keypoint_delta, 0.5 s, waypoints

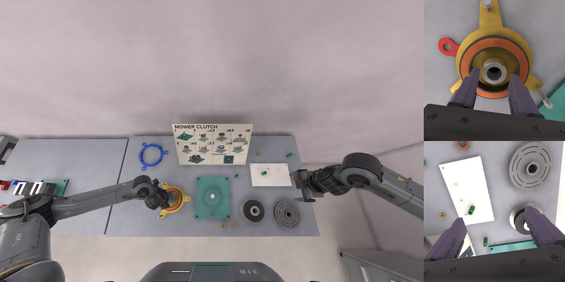R 375 659 58, 0 100 0, 0 0 -100, 94. L -234 844 9, 0 100 0, 96 0 29, 47. Base. Head 0 67. Camera 900, 0 92 39, 100 0 0

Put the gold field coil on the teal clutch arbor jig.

R499500500 L499525500462500488539500512 B500500500
